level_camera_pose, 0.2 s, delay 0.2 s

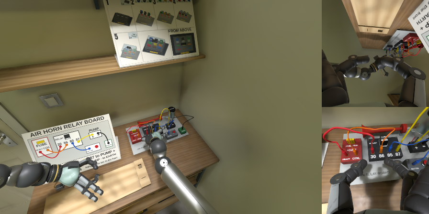R -64 667 523, -23 58 78, 94 -8 34, 35, tips 0 -26 145, 23 103 129, 0 26 146, -23 100 132. L -282 605 265, 67 67 33, -43 -1 90, 21, tips 0 20 129, 23 -103 129, 0 -19 130, -23 -103 129. Base. Camera 792, 0 64 77, 100 0 0
R484667381477558578594492534035t500500500i500500500m500500500r500500500 L430651316567567533457499590021t500500500i500500500m500500500r500500500 B500500500

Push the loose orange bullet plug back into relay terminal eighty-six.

R483652367475565572593496537050t500492500m500507500r500503497 Lm500500501
